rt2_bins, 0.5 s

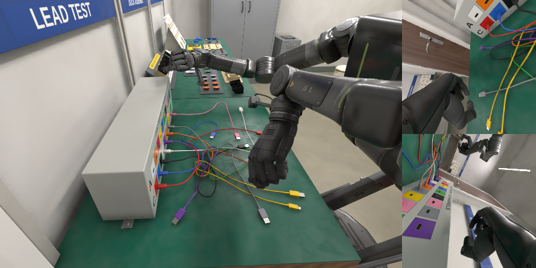R 680 -245 200, 91 42 -6, -38 87 32, 10, tips 17 29 107, 18 65 108, 6 44 74, -10 41 66, -22 39 59. L 409 200 77, -23 34 -91, -82 -58 -1, 5, tips 18 -32 106, 18 -62 108, 6 -43 75, -10 -40 66, -21 -39 60. Base. Camera 569 512 431, -2 -83 -56, -100 4 -2

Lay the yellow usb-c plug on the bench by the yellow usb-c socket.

0 128 128 128 128 128 128 228 128 128 128 128 128 128 128 128 128 128 128 128 128 128 128 109 129 120 128 128 197 241 128 128 128 128 128 128 128 128 128 128 128 128 128 128 128 128 128 128
